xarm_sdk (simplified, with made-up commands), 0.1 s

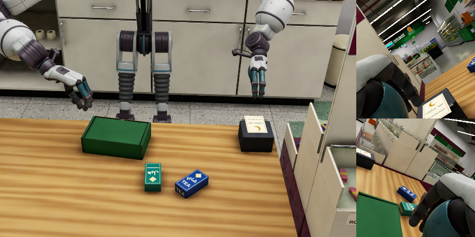R 639 -167 189, 14 33 -93, 46 81 35, 20, tips 21 38 153, 30 78 155, 6 78 154. L 453 496 142, 59 2 -81, -81 0 -59, 26, tips 21 -35 153, 30 -81 154, 6 -82 154. Base. Camera 2080 186 1152, -82 0 -58, -2 100 2
right.set_servo_cartesian([638.6, -166.7, 189.2, 159.2, -2.4, 151.2])
right.set_gripper_position(140)
right.move_thumb(21.1, 38.1, 153.3)
right.move_index(29.7, 78.1, 154.6)
right.move_middle(5.7, 78.1, 154.3)
left.set_servo_cartesian([453.0, 495.9, 141.8, -144.0, 0.9, -89.5])
left.set_gripper_position(186)
left.move_thumb(21.4, -34.8, 153.0)
left.move_index(29.7, -80.9, 154.4)
left.move_middle(6.1, -81.6, 154.2)
base.move(0.0, 0.0, 0.0)

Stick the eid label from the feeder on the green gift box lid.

right.set_servo_cartesian([639.3, -166.8, 187.8, 159.3, -2.5, 151.2])
right.set_gripper_position(141)
right.move_thumb(21.1, 37.9, 153.3)
right.move_index(29.6, 78.0, 154.2)
right.move_middle(5.8, 78.4, 154.4)
left.set_servo_cartesian([451.2, 502.1, 136.1, -142.4, 0.5, -88.0])
left.set_gripper_position(188)
left.move_thumb(21.5, -34.7, 153.0)
left.move_index(29.7, -81.1, 154.5)
left.move_middle(6.1, -82.0, 154.3)
base.move(0.1, 0.0, 0.0)
